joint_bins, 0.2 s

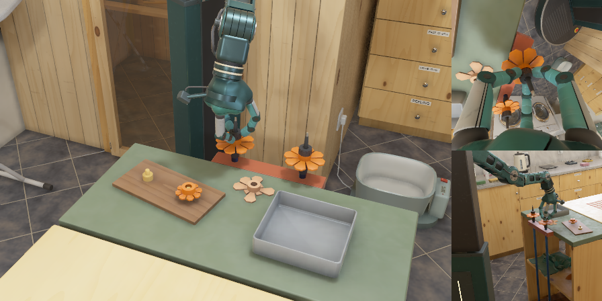R joints 41 45 39 -11 -63 -150, 476 -343 957, -11 27 -96, -37 88 29, 22, tips 0 -19 151, 17 10 152, -17 10 152. Torso joints 844. Base. Camera 1234 -946 1576, -65 50 -57, 60 80 1

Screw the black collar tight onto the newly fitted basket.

128 128 128 105 104 214 11 128 129 127 125 127 126 131 127 126 128 128 128 128
